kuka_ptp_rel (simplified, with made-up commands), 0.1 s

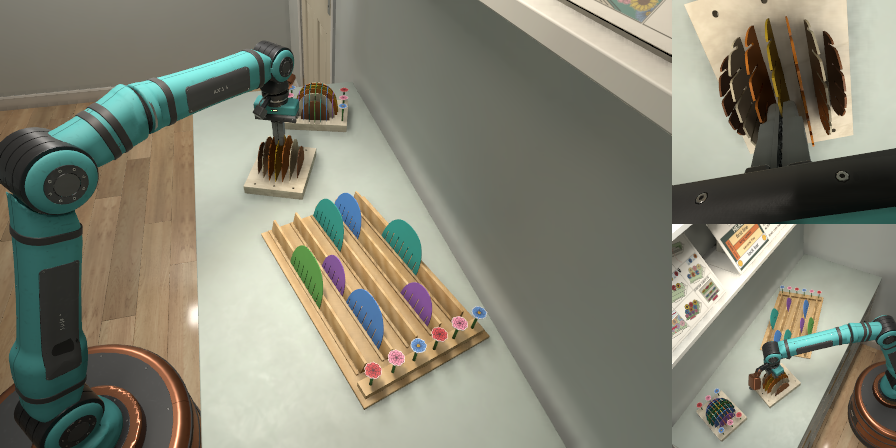R joints -49 18 77 0 84 -28, 572 589 118, 0 0 -100, -97 23 0, 1. Base. Camera 636 -415 792, 7 70 -71, 100 -8 2

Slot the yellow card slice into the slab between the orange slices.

PTP_REL {A1 0.00, A2 -0.03, A3 0.05, A4 0.01, A5 -0.07, A6 0.00}
GRIP(9.2)
